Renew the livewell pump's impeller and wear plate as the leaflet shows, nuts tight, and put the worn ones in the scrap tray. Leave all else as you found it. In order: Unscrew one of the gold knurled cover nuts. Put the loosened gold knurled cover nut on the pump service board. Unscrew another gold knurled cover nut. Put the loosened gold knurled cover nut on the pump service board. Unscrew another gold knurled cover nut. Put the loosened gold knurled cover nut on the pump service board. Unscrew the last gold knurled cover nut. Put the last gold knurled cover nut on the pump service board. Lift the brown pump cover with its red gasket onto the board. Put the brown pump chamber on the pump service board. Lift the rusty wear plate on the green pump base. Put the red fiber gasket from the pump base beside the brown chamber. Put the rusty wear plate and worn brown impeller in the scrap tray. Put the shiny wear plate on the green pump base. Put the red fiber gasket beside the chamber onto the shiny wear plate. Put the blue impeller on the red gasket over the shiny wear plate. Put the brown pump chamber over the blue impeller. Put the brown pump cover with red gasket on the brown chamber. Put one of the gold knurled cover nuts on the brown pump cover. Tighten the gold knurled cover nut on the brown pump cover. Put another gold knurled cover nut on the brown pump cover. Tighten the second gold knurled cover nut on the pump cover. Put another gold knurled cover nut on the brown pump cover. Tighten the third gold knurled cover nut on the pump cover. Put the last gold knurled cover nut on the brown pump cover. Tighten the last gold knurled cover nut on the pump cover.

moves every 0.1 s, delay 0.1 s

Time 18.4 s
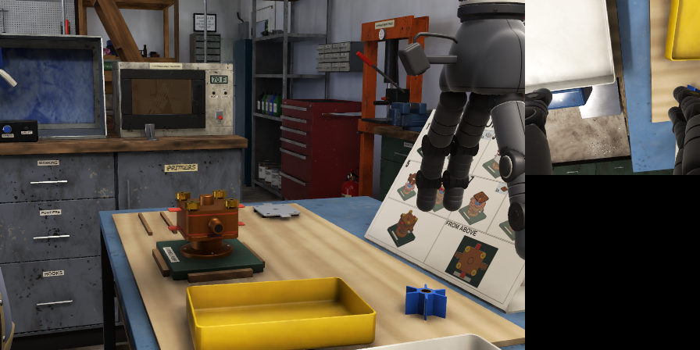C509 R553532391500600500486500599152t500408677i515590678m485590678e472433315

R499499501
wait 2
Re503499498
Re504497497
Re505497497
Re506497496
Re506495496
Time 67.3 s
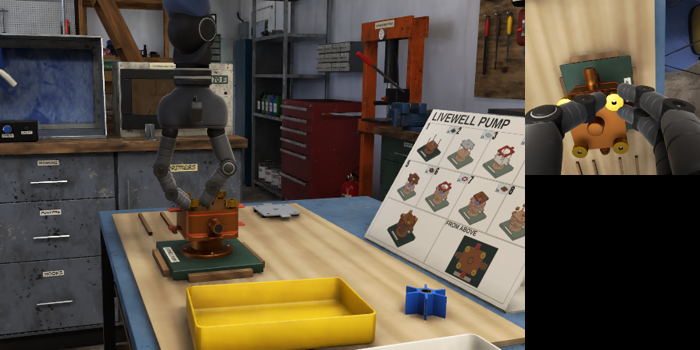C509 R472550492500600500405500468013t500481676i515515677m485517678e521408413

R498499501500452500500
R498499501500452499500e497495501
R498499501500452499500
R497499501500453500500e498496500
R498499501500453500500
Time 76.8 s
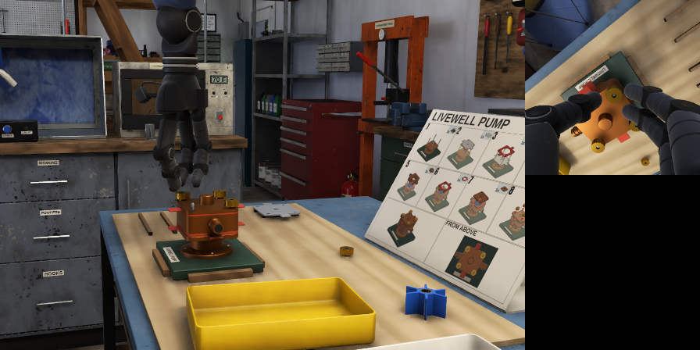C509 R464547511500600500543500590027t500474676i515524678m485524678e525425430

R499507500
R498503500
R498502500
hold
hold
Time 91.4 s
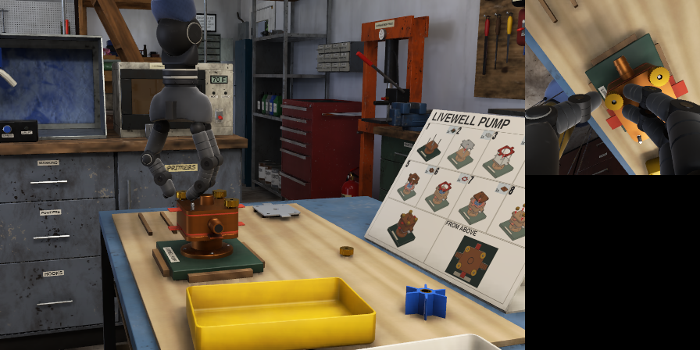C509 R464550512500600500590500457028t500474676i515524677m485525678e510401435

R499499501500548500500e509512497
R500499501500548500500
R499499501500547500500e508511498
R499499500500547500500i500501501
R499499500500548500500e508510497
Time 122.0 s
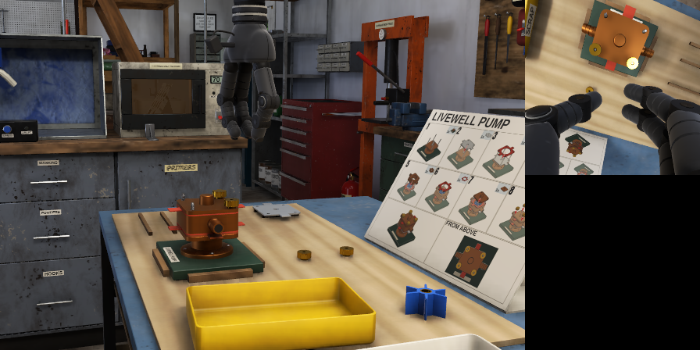C509 R490524515501600500454500589027t500474676i515524678m485524678e523413416

R475525505500539501500e508522516
R481537503500541501500e509527517
R488536502501542500500e503513513
R493529501501539500500e503510508
R496518500501524500500e505512503
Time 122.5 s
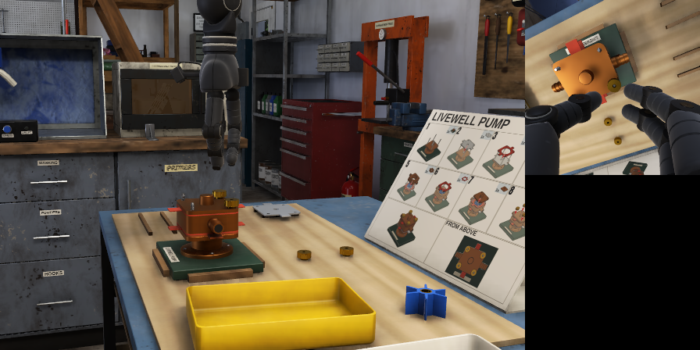C509 R481539517501600500528500596027t500474676i515524678m485524678e525421424

R498511500500509500500e505511501
R499505500
hold
hold
hold
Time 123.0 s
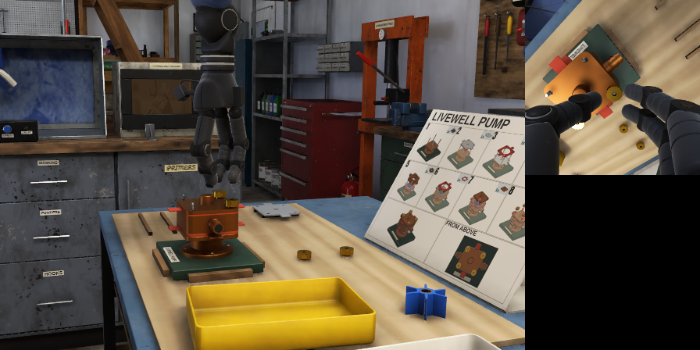C509 R480544517500600500542500591027t500474676i515524678m485524678e526423425

R498506501500511500500
R498514501501522500500
R499513501500516500500
R499507500500505500500
R498503501
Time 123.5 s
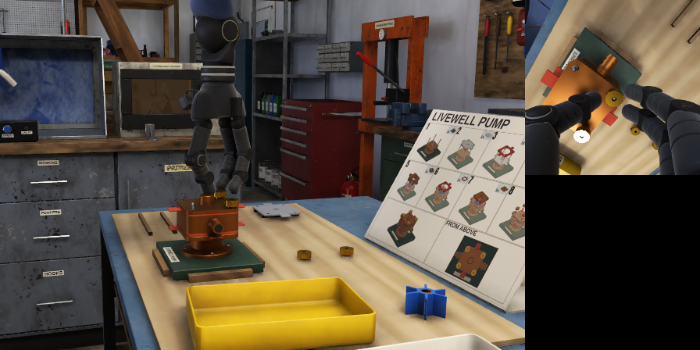C509 R480549517500600500559500580027t500474676i515524678m485524678e528428426

R498502500
hold
hold
hold
Rt500505500i500496500m500496500
hold
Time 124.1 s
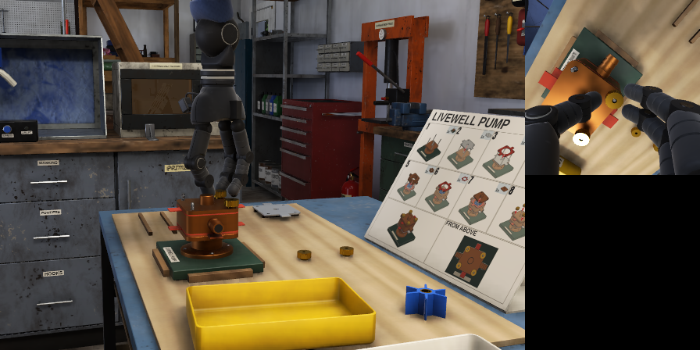C509 R480550517500600500559500581025t500475676i515523678m485523678e528429426

Rt500505500i500496500m500496500
Rt500505500i500496500m500495500
Rt500504500i500496500
Rt500499500i500496500m500496500
Rt500503498i500499499m500499499
R499499501500497500500t500506498i500498499m500497499e499498500
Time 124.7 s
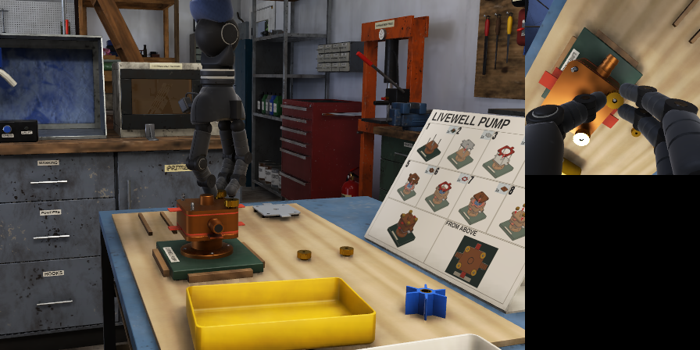C509 R480550517500600500559500581015t500480677i515518678m485518678e528429426

R498499500500480500500t500509497i500497498m500496498e498494499
R499499500500462500500
R499499501500454500500i500496498m500495498e497492499
R499499501500453500500i500496499
R499499501500452500500e496491500
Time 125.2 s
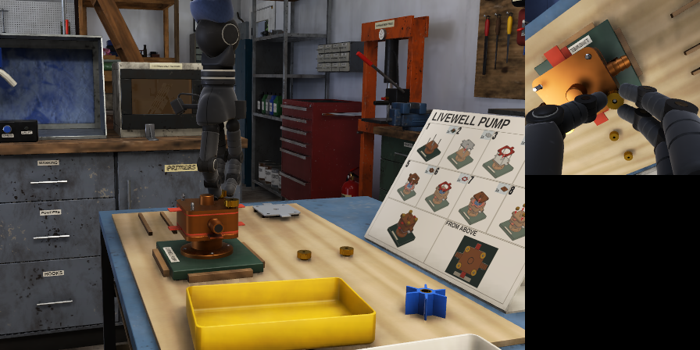C509 R480550517500600500507500600013t500482676i515517677m485518678e526424426

R499498501500452500500
R499498501500452499500
R499499501500452500500e495490501
R499499501500452500500
R499499502500452500500
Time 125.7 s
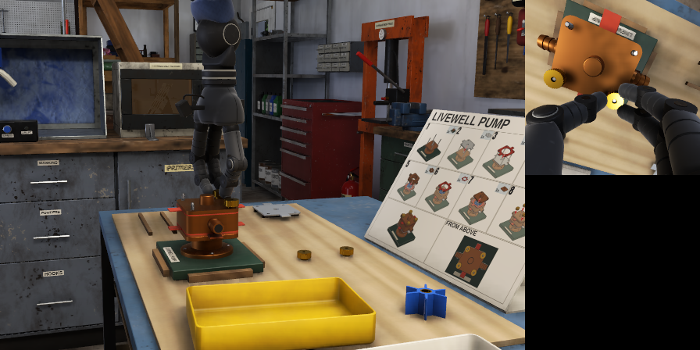C509 R481550517500600500426500567013t500482676i515517677m485518677e523418427

R498499502500452500500e494490502
R498499501500452500500
R498498501500452499500
R498499502500452499500e493489504
R498499501499452500500
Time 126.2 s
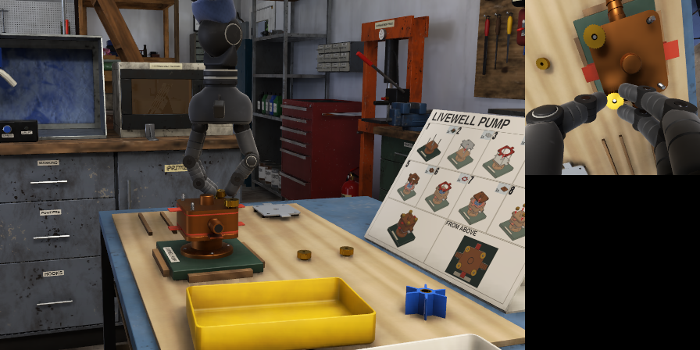C509 R481550517500600500402500483013t500482676i515517677m485517677e519412429

R498498501499452500500e493490503
R498499501500452500500
R497499501500453500500e492489503
R497499501500452500500
R497499500500452500500
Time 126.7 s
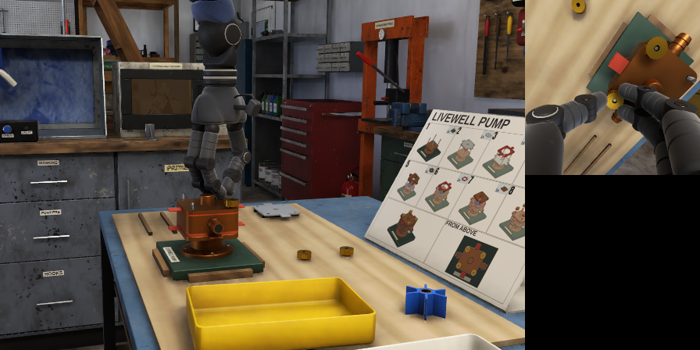C509 R481550518500600500453500412013t500482676i515517677m485517677e515405431

R498498500500452500500e491489504
R498499500500452500500
R497499500500452500500
R498498500500452500500e490489505
R498499500500452499500
